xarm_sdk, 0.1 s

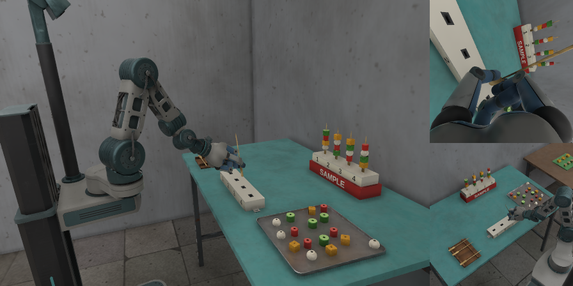R 564 -113 138, 83 -4 -55, 18 -92 34, 7, tips 0 -15 158, -13 0 134, 0 12 158, 23 0 98. Base. Camera 51 -1088 574, 37 88 -29, 91 -40 -6
arm.set_servo_cartesian([564.0, -112.7, 137.5, 148.0, -49.7, 36.4])
arm.set_gripper_position(39)
arm.move_thumb(0.0, -14.6, 157.9)
arm.move_index(-13.0, 0.0, 133.5)
arm.move_middle(0.0, 11.8, 158.0)
arm.move_ring(22.7, 0.0, 97.6)
base.move(0.0, 0.0, 0.0)

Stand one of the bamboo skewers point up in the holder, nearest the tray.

arm.set_servo_cartesian([560.4, -147.1, 133.9, 163.0, -58.8, 13.8])
arm.set_gripper_position(0)
arm.move_thumb(0.0, -9.3, 155.7)
arm.move_index(-15.4, 0.0, 131.6)
arm.move_middle(0.0, 2.5, 153.1)
arm.move_ring(23.4, 0.0, 98.4)
